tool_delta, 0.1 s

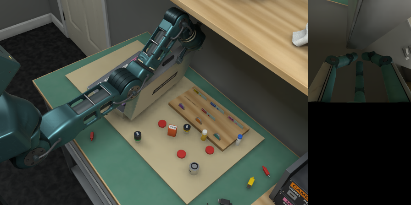R 163 749 1017, 19 55 81, -56 -62 56, 12, tips 0 -14 153, 12 7 152, -13 7 152. Base. Camera 1900, 1 75 67, 100 -1 0

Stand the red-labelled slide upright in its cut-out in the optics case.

R490470488495492535501t500500500i500500500m500500500 B500500500
